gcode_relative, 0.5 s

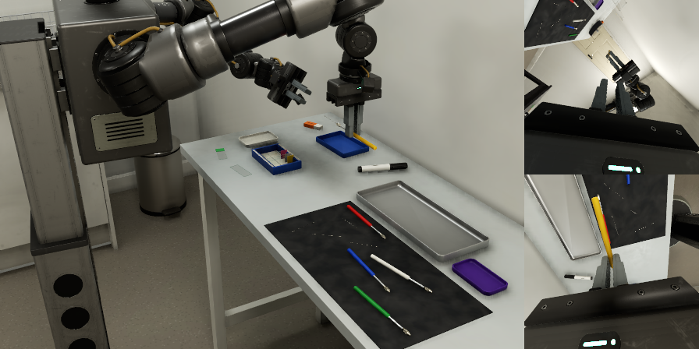R 539 -146 221, 0 -1 -100, -100 -9 0, 7. L 516 86 230, 9 -100 0, 57 5 82, 16. Camera -36 -1265 751, 27 85 -45, 95 -32 -3

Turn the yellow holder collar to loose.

T1 G91 G1 X-5.6 Y30.1 Z13.9 A0.0 B0.0 C0.0 S0.4
T2 G91 G1 X7.4 Y-86.4 Z0.6 A1.4 B-14.2 C-0.3 S16.0
